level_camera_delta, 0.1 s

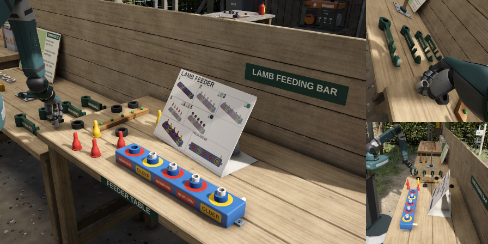R -551 660 1473, 0 100 0, 19 0 98, 17, tips 15 29 124, 24 59 126, 6 61 125. Base. Camera 698, 0 41 91, 100 -1 0

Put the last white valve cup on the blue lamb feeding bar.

R511477491500503500486t501511497i498494498m500497499 B500500500
